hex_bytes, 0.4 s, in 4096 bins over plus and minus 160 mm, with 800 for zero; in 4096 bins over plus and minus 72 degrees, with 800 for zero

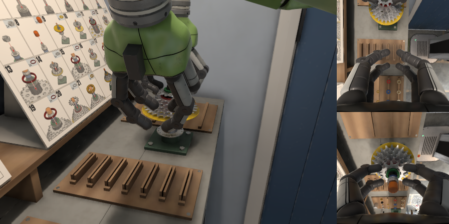R 8 191 519, -1 100 -6, 97 0 -24, 41, tips 19 -28 131, 18 28 130, -18 29 130, -18 -28 131. L -10 155 344, 11 91 41, 97 0 -25, 13, tips 19 15 147, 18 -14 147, -18 -14 147, -18 15 147. Base. Camera 300, 1 41 91, 100 -2 0

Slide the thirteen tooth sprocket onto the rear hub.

80E7F283D8118617F1CAC8008008008008008008008008008008008007FB7FD800800800800E61800800800800800800800800800800800800800800800
